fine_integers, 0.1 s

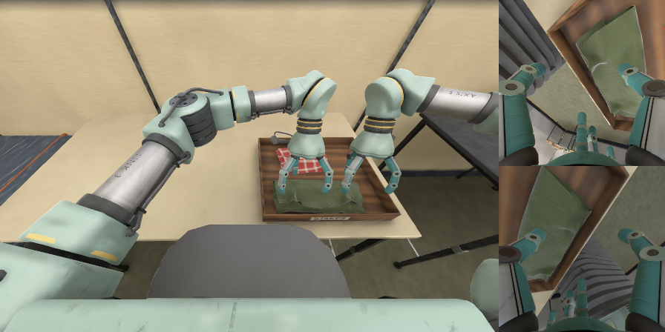R 373 -321 133, -42 0 -91, -91 0 42, 119, tips 0 -67 146, 58 34 147, -58 34 147. L 374 -150 130, -42 0 -91, 91 0 -42, 118, tips 0 67 146, 58 -34 147, -58 -33 147. Base. Head 0 50. Camera 103 -3 532, 64 0 -77, 0 -100 0
37328,-32075,13273,19805,-19848,-4385,11861,0,-6739,14632,5827,3363,14678,-5819,3373,14671,37417,-15043,13025,-19781,-19820,4352,11780,0,6709,14647,5782,-3378,14693,-5768,-3341,14652,0,0,0,-15,8715

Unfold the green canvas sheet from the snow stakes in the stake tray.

37805,-32076,11221,19541,-19575,-4799,12012,0,-6814,14624,5939,3413,14661,-5929,3422,14655,38067,-15063,11046,-19506,-19539,4750,11925,0,6783,14638,5892,-3426,14678,-5855,-3407,14639,-3,11,4,-20,8713
